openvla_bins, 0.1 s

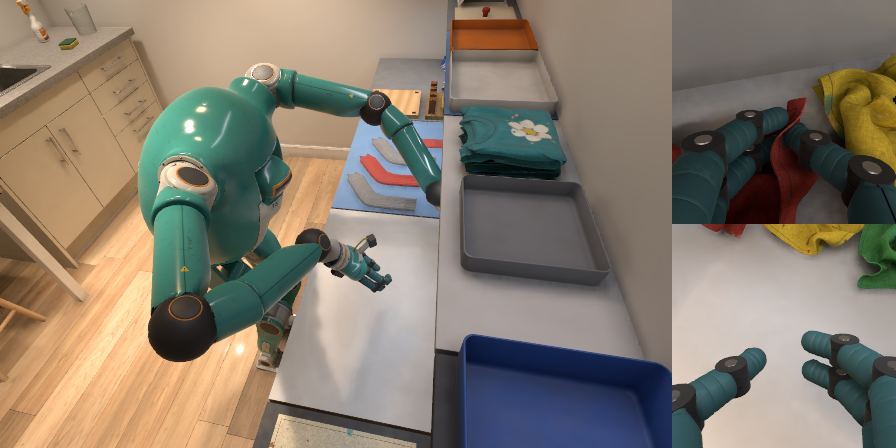R 106 122 918, 65 33 68, 38 64 -67, 24, tips 0 -21 145, 12 20 146, -12 20 147. L 447 77 1073, 70 69 20, -47 65 -60, 0, tips 0 8 146, 12 -5 148, -12 -6 148. Base. Camera 877, -7 -70 -71

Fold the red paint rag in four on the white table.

128 128 128 128 128 128 49 128 128 128 128 128 128 128 128 128 128 128 128 128 128 128 0 128 123 124 128 132 125 128 132 125 128 128 128
